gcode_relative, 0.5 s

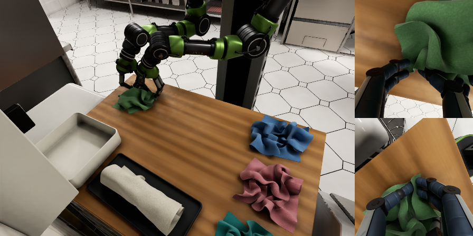R 414 -347 15, -2 -1 -100, -87 48 1, 5, tips 0 -10 143, 12 11 145, -12 11 145. L 412 -235 19, -1 2 -100, 17 -98 -2, 15, tips 0 16 145, 12 -16 147, -12 -16 146. Base. Camera 960 251 600, -57 -39 -72, -50 87 -7

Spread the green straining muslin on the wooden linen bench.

T1 G91 G1 X0.3 Y-0.3 Z0.0 A0.0 B0.0 C0.0 S0.0
T1 M100 (thumb) 0.0 3.3 -0.3
T1 M100 (index) 0.0 -3.6 0.4
T1 M100 (middle) 0.0 -3.0 -0.3
T2 G91 G1 X0.7 Y0.6 Z-0.2 A0.0 B0.0 C0.0 S8.8
T2 M100 (thumb) 0.0 -2.8 -0.3
T2 M100 (index) 0.0 3.1 -0.2
T2 M100 (middle) 0.0 1.5 0.6
